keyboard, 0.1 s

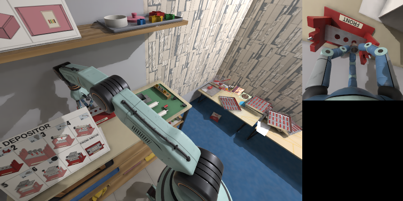R -413 546 471, 1 100 -1, -91 1 -41, 20, tips 0 -16 146, 21 12 146, -12 7 146. Base. Camera 1543, 0 73 69, 100 0 0

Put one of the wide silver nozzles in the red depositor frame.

> a6 f1 w4 x15
